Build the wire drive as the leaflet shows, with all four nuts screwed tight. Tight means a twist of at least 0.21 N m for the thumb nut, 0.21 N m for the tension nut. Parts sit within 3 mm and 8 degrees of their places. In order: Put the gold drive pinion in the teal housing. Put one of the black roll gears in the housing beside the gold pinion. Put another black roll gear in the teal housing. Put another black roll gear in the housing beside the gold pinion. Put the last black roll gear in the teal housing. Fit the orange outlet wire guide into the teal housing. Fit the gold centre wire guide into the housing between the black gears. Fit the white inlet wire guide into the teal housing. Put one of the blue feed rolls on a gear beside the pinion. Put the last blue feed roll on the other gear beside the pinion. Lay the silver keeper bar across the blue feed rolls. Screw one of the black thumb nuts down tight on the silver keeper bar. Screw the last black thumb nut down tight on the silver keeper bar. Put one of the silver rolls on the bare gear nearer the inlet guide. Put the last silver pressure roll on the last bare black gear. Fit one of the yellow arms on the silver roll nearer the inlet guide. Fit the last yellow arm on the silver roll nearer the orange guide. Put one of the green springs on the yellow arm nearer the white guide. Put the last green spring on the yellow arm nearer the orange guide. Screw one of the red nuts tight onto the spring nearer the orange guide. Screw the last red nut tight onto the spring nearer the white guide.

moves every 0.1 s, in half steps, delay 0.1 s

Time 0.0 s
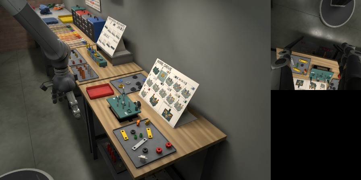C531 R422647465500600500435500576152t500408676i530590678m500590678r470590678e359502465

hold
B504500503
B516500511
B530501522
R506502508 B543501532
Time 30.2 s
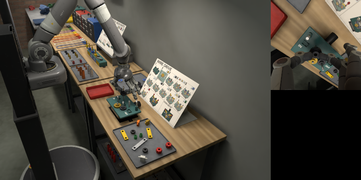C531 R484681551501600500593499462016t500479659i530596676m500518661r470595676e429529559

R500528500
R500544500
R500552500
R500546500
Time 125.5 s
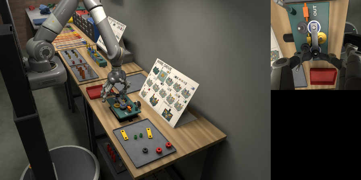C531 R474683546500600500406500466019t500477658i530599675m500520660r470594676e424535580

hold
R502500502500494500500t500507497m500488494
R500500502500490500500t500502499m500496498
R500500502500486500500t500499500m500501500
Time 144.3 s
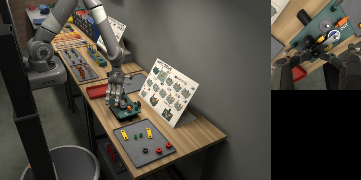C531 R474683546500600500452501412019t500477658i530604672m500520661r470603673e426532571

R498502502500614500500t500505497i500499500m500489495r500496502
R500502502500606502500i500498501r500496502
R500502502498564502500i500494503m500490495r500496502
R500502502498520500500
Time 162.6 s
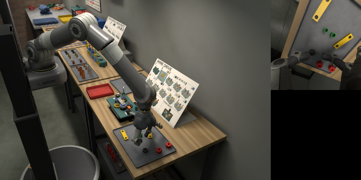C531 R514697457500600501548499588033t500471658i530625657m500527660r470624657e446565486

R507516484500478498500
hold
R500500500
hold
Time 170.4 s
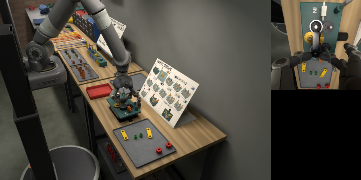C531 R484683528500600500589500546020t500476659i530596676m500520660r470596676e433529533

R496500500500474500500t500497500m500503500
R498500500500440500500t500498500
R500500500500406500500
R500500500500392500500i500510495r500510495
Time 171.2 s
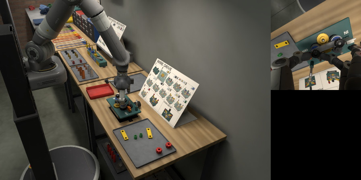C531 R483683528500600500480500598024t500475658i530615664m500523660r470614666e432530519

R502500500500390500500i500508493r500510492
R502500500500390500500i500505496
R500500500500400500500
R500500500500438500500
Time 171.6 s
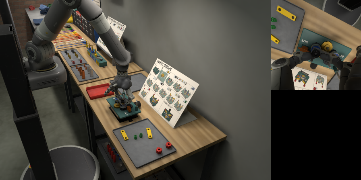C531 R484683528500600499414500552024t500475658i530625657m500523660r470624658e431532511

Rr500501499
hold
hold
R500500500502504500500t500504500m500496500
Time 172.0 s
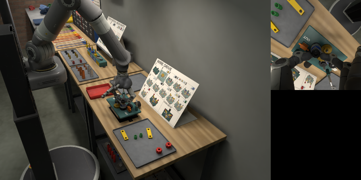C531 R484683528500600499410500544024t500475658i530625657m500523660r470624657e431532510

R500500500502508500500t500502499m500497499r500499500
R500500500500514500500t500506497i500497503m500490496r500495504
R500500500498524500500t500501499i500500499m500497499r500501500
R500500500500558500500t500503499i500498501m500494498r500498502
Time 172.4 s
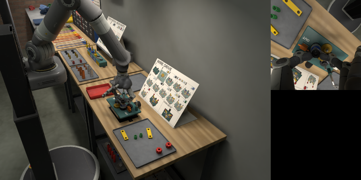C531 R483683528500600500416500554020t500477658i530623659m500521660r470622659e431532511

R500500500500594500500t500503498i500498502m500494497r500495504
R500500500500608500500t500504498i500498502m500493497r500492506
R500500500500610500500t500505497i500499501m500492496r500493506
R500500500500610500500i500498502m500491496r500493505
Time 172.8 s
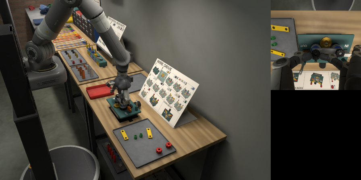C531 R484683528500600500477500597020t500477658i530618663m500520660r470616664e432530519

R500500500500610500500t500506497i500497503m500490495r500492505
R500500500500610500500i500496503m500489495r500493504
R500500500500610500500t500507497i500496503r500492505
R500500500500610500500i500497502m500488494r500494504
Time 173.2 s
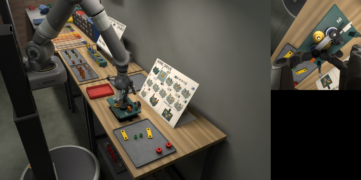C531 R484683528500600500559500581020t500477658i530613667m500520660r470607669e433529527

R500500500500602500500t500508496i500498501m500487494r500493504
R500500500500562500500i500499501r500493504
Ri500499500r500493503
Rr500494503
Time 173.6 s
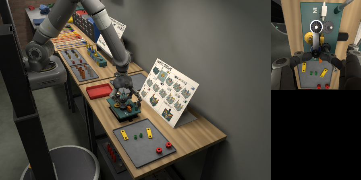C531 R484683528500600500590500543020t500477658i530607671m500520660r470599674e433529532

hold
Rt500506497i500503498m500491496
R498500500500496500500t500502499i500503498m500497499r500501500
R498500500500492500500t500499500i500503498m500501500r500502499
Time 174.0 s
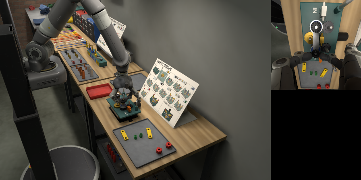C531 R484683528500600500589500545020t500477658i530603674m500520660r470596676e433529532

R500500500500488500500t500497500m500502500
R500500500500476500500m500502500
R500500500500442500500t500498500i500506496m500502500r500504498
R500500500500408500500i500512492r500515491
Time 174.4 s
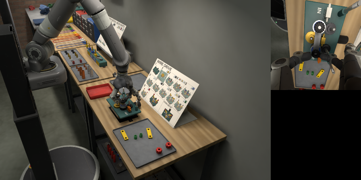C531 R484683528500600500576500565024t500475658i530602674m500522660r470598675e433529529

R500500500500392500500i500517488r500519489
R500500500500390500500i500514490r500519488
R500500500500390500500i500508494r500513490
R500500500500390500500t500501500i500511490r500507494
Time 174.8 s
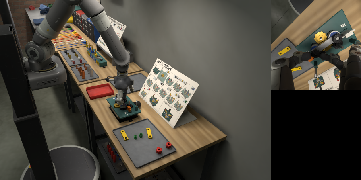C531 R484683528500600500502500600025t500474658i530614666m500523660r470619662e432530521

R500500500500392500500r500505496
R500500500500392500500i500510492
R500500500500392500500r500501499
R500500500500400500500
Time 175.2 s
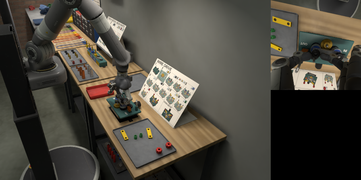C531 R483683528500600500426500568024t500475658i530621661m500523660r470623658e431531512

R500500500500438500500i500505496r500502498
R500500500500480500500
Ri500502498
hold
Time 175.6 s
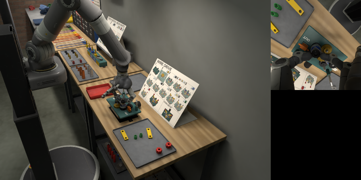C531 R484683528500600500411500545024t500475658i530625657m500523660r470622659e431532509

Rt500504500m500495500r500502498
R500500500500504500500t500502499i500499501m500496498
R500500500500508500500t500506497i500495504m500490495r500499501
R500498500500514500500t500500499i500499500m500497499r500503497
R500498500500524500500t500504498i500496503m500492497r500500499
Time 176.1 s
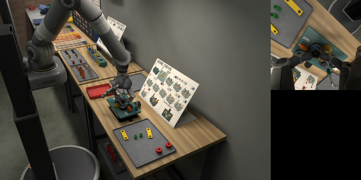C531 R483683528500600500413500549020t500477658i530622659m500520660r470621660e431532510

R500500500500558500500t500508496i500493505m500486493r500497503
R500500500500592500500t500509495m500484492r500493505
R500500500500608500500i500492506r500493505
R500500500500610500500t500509496i500492505m500485493r500492505
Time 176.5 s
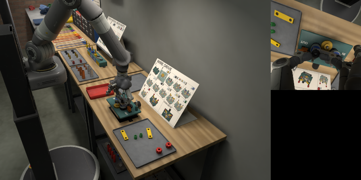C531 R483683528500600500449500586020t500477658i530616664m500520660r470615665e432530516

R500500500500610500500i500492505m500486493r500492505
R500500500500610500500t500508496i500492505r500492505
R500500500500608500500i500493504m500487494r500492505
R500500500500608500500t500507496i500493504m500488494r500492505
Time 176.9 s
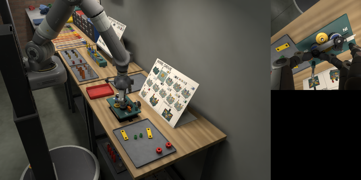C531 R484683528500600500531500595020t500477658i530606670m500520660r470606671e432529524

R500500500500610500500t500507497i500494504r500493503
R500500500500602500500i500495503m500489495r500496502
R500500500500562500500i500494503r500497501
Rt500506497i500494503r500496501
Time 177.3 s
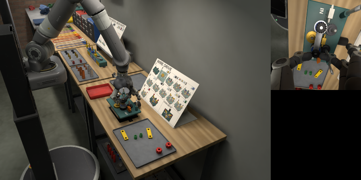C531 R484683528500600500586500551020t500477658i530600674m500520660r470598675e433529531

hold
Rm500490495r500498501
Rt500505498m500492497
R498500500500496500500t500502499i500501500m500497499
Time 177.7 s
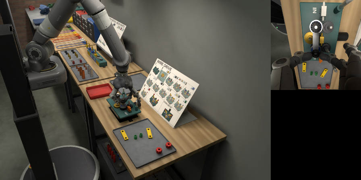C531 R484683528500600500590500543020t500477658i530594676m500520660r470595676e433529531

R498500500500492500500t500499500i500501499m500501500
R500500500500486500500t500497500m500502500
R500500500500476500500m500502500r500500499
R500500500500442500500t500498500i500504498m500502500r500504498
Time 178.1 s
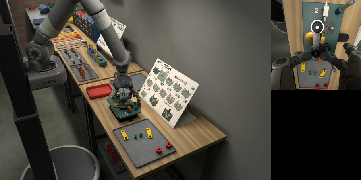C531 R484683528500600500587500549021t500477658i530595676m500521660r470595676e433529531

R500500500500408500500i500514493r500516491
R500500500500394500500i500522487r500520489
R500500500500392500500i500519488r500516490
R500500500500392500500i500515489r500513491
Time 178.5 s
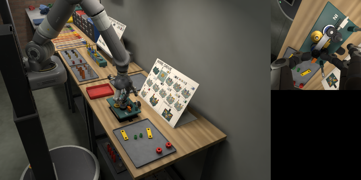C531 R484683529500600500534500594024t500475658i530611667m500523661r470611668e432529522

R500500500500392500500i500509493r500511492
R500500500500392500500i500506495
R500500500500392500500r500505496
R500500500500392500500
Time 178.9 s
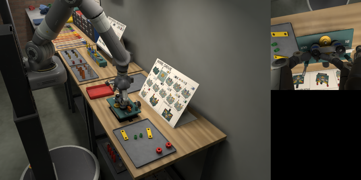C531 R484683529500600500452500588025t500475658i530623658m500523661r470624658e432531514

R500500500500400500500i500501499
R500500500500440500500
R500500500500480500500
hold
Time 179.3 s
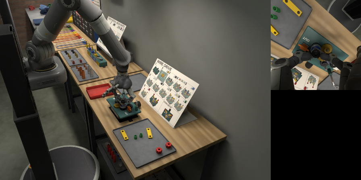C531 R484683528500600500411500546025t500475658i530624657m500523661r470624657e431532509

hold
R500500498500506500500t500504500m500495499
R500500500500508500500t500502499i500499501m500496498
R500500500500514500500t500506497i500496504m500490495r500497503
